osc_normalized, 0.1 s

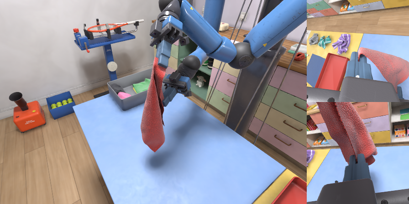R 558 17 232, 90 34 -27, 32 -94 -14, 2. L 595 53 406, 59 60 -54, 17 -74 -65, 2. Base. Camera 850 402 607, -42 -66 -62, -83 56 -3

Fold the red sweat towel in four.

[0.000, 0.000, 0.000, 0.000, 0.000, 0.000, 1.00, 0.000, 0.000, 0.000, 0.000, 0.000, 0.000, 1.00, 0.000, 0.000, 0.000]
